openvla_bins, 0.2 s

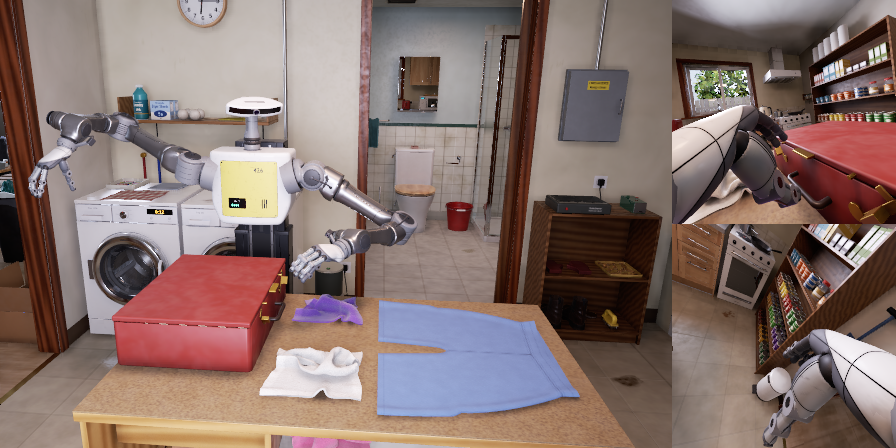R -946 -113 1785, -1 96 27, -57 21 -79, 104, tips 9 -10 133, 25 112 135, 7 113 135, -11 113 131. L -110 151 1592, -70 71 -11, 22 35 91, 70, tips 12 -7 134, 25 -95 135, 6 -93 135, -11 -93 131. Base. Camera 729, 1 -96 -27

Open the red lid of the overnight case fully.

128 128 128 128 128 128 255 128 128 128 128 128 128 128 128 128 128 128 128 126 130 125 107 138 127 150 128 126 128 128 130 128 128 131 128 128 132 128 128 128 128
